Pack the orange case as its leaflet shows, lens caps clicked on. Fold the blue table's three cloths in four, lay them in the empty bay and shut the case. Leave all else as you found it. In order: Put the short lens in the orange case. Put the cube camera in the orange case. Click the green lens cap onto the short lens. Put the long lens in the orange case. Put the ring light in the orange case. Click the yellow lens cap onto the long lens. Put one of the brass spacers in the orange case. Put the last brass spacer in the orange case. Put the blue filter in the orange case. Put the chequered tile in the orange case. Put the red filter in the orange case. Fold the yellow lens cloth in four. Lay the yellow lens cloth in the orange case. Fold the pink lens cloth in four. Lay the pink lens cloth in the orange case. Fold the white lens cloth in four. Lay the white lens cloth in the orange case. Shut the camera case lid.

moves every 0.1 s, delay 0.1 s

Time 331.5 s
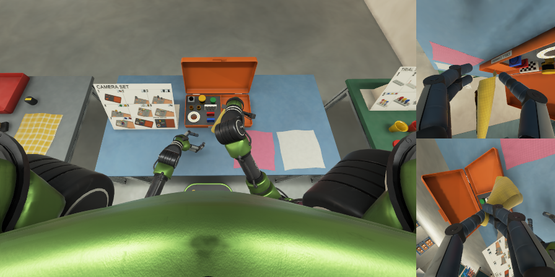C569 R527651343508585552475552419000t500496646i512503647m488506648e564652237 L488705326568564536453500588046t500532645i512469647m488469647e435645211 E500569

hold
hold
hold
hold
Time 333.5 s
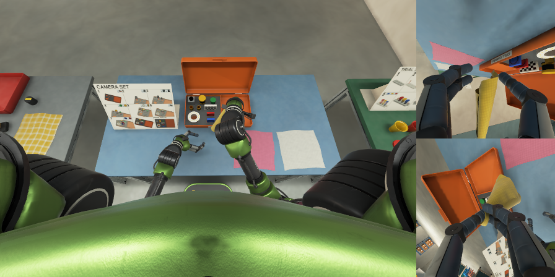C569 R527651343508585552475552419000t500496646i512503647m488506648e564652237 L488705326568564536453500588046t500532645i512469647m488469647e435645211 E500569

hold
hold
hold
hold
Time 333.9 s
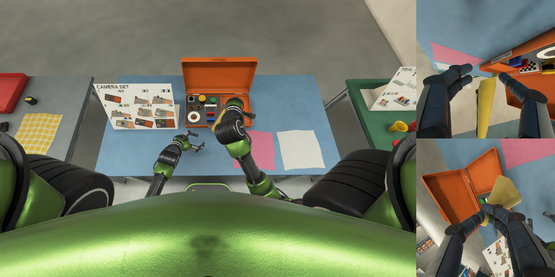C569 R527651343508585552475552419000t500496646i512503647m488506648e564652237 L488705326568564536453500588046t500532645i512469647m488469647e435645211 E500569

hold
hold
hold
hold
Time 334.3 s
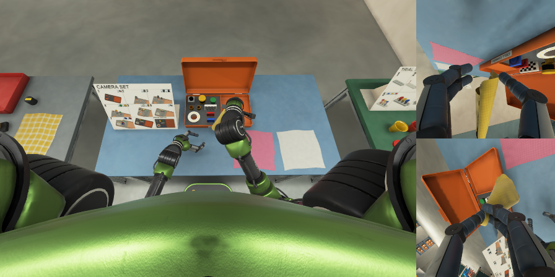C569 R527651343508585552475552419000t500496646i512503647m488506648e564652237 L488705326568564536453500588046t500532645i512469647m488469647e435645211 E500569

hold
hold
hold
hold
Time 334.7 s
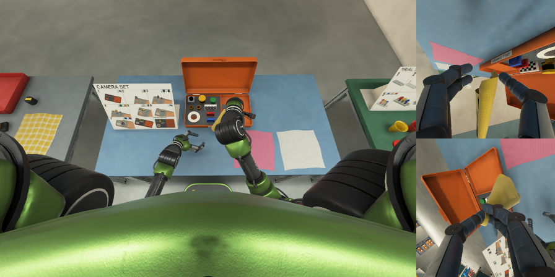C569 R527651343508585552475552419000t500496646i512503647m488506648e564652237 L488705326568564536453500588046t500532645i512469647m488469647e435645211 E500569

hold
hold
hold
hold
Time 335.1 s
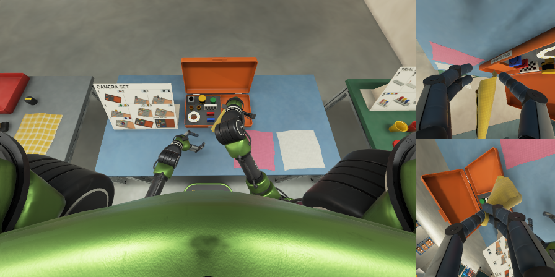C569 R527651343508585552475552419000t500496646i512503647m488506648e564652237 L488705326568564536453500588046t500532645i512469647m488469647e435645211 E500569

hold
hold
hold
hold
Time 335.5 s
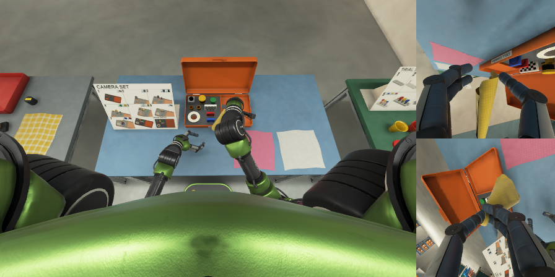C569 R527651343508585552475552419000t500496646i512503647m488506648e564652237 L488705326568564536453500588046t500532645i512469647m488469647e435645211 E500569

hold
hold
hold
hold
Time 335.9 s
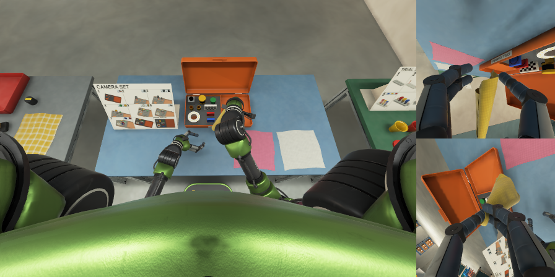C569 R527651343508585552475552419000t500496646i512503647m488506648e564652237 L488705326568564536453500588046t500532645i512469647m488469647e435645211 E500569

hold
hold
hold
hold
